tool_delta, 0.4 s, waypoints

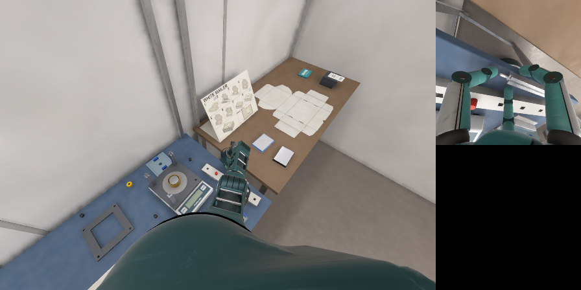R 72 856 455, 9 99 -8, 74 -12 -67, 46, tips 0 -31 152, 28 16 153, -27 16 153. Base. Camera 875, 0 81 59, 100 0 0

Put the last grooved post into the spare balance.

R500501502500500500496t500499500i497498501m503498501 B500500500
